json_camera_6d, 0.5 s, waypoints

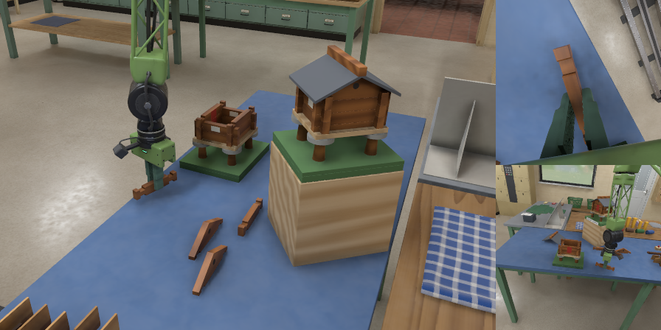R -227 58 1224, -2 87 49, -76 -33 56, 13. Base. Camera 676, 2 -87 -49
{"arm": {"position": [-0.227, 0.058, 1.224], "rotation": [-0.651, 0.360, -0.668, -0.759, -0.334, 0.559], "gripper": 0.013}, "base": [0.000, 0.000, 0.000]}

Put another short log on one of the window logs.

{"arm": {"position": [-0.208, -0.048, 1.221], "rotation": [-0.842, 0.246, -0.480, -0.539, -0.426, 0.727], "gripper": 0.000}, "base": [0.000, 0.000, 0.000]}
